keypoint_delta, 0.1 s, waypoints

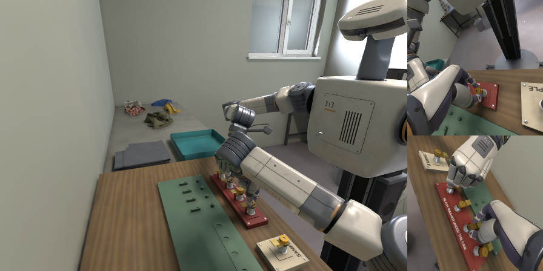R 97 395 643, -1 100 0, -55 -1 -83, 7, tips 15 31 124, 15 61 125, 7 45 63, -10 41 57, -22 41 52. L 145 394 511, 0 100 0, -55 0 -83, 6, tips 16 -31 124, 15 -61 125, 7 -44 63, -10 -42 56, -22 -41 51. Base. Camera 457, 0 35 94, 100 0 0

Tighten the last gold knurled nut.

R500499500496501495504501506t501507498i501493498m500500500r500500500l500501499 L500500500503499505496499494t500492498i501508498m500500500r500500500l501501502 B500500500
